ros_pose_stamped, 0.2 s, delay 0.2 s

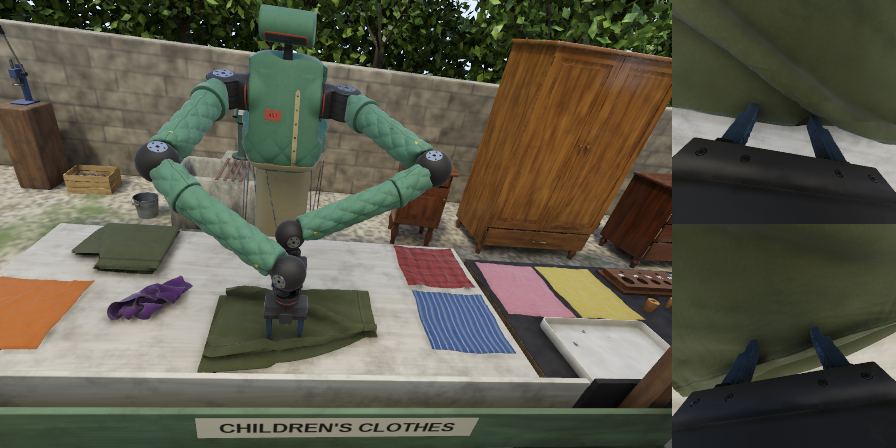R 887 60 828, -1 0 -100, 0 100 0, 71. L 710 59 829, 0 0 -100, 0 -100 0, 68. Base. Camera 1568 56 1565, -86 13 -48, 8 99 12
right_pose: {position: {x: 0.8868, y: 0.0598, z: 0.8281}, orientation: {x: 0.001, y: -1.000, z: -0.001, w: 0.003}}
right_gripper: {position: 0.0707}
left_pose: {position: {x: 0.7095, y: 0.0589, z: 0.8291}, orientation: {x: -1.000, y: -0.002, z: 0.001, w: 0.002}}
left_gripper: {position: 0.0683}
base: {forward: 0.0000, left: 0.0000, turn_left: 0.000}

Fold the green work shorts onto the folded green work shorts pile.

right_pose: {position: {x: 0.8871, y: 0.0598, z: 0.8243}, orientation: {x: 0.001, y: -1.000, z: -0.001, w: 0.003}}
left_pose: {position: {x: 0.7097, y: 0.0589, z: 0.8256}, orientation: {x: -1.000, y: -0.002, z: 0.001, w: 0.002}}
